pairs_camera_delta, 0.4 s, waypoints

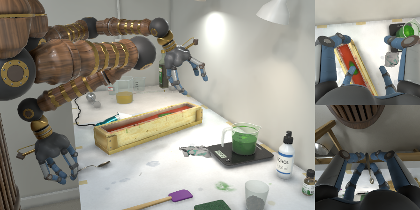R -335 262 1075, 33 87 36, 48 -48 73, 32, tips 0 -26 179, 26 0 179, 0 26 179, -26 0 179. L 150 -105 1312, 51 77 38, 75 -18 -64, 133, tips 0 76 179, 76 0 179, 0 -77 179, -76 0 179. Camera 572, -3 -95 -31

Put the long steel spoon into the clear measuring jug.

R: position x=+0 y=-3 z=-1 thumb thumb_x=+0 thumb_y=+0 thumb_z=+0 index index_x=+0 index_y=+0 index_z=+0 middle middle_x=+0 middle_y=+0 middle_z=+0 ring ring_x=+0 ring_y=+0 ring_z=+0 | L: position x=+0 y=+0 z=+0 grip=-1 thumb thumb_x=+0 thumb_y=+0 thumb_z=+0 index index_x=+0 index_y=+0 index_z=+0 middle middle_x=+0 middle_y=+0 middle_z=+0 ring ring_x=+0 ring_y=+0 ring_z=+0
